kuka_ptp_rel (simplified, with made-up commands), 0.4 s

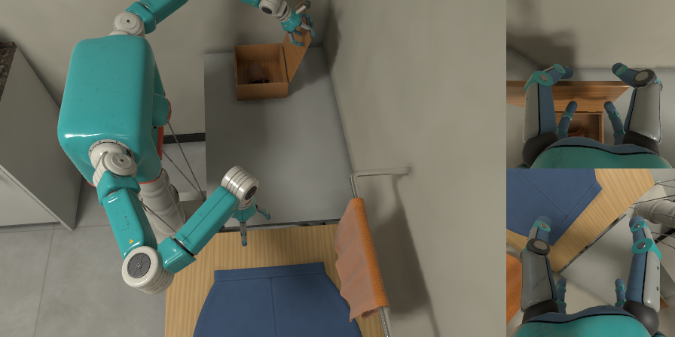R joints 57 88 -38 115 102 -101 -47, 378 -396 363, 0 0 -100, 0 100 0, 126, tips 0 -73 123, 72 0 123, 0 72 123, -72 0 123. L joints 80 65 -80 77 -107 46 -6, 682 385 322, 67 0 -74, 52 -71 48, 75, tips 0 48 124, 41 0 123, 0 -41 123, -41 0 123. Torso joints 530. Camera 379 -842 1429, 4 50 -87, 100 -8 -1

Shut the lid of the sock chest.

R: PTP_REL {A1 0.08, A2 -0.07, A3 -0.02, A4 -0.10, A5 -0.01, A6 -0.09, A7 -0.01}
L: PTP_REL {A1 0.24, A2 4.56, A3 -2.37, A4 8.28, A5 -2.99, A6 -0.68, A7 5.94}
L: GRIP(76.2)
L: SET_thumb({thumb_x 0.0, thumb_y 5.5, thumb_z 0.2})
L: SET_index({index_x 20.7, index_y 0.0, index_z 3.2})
L: SET_middle({middle_x 0.0, middle_y -19.1, middle_z 3.1})
L: SET_ring({ring_x -19.3, ring_y 0.0, ring_z 3.1})
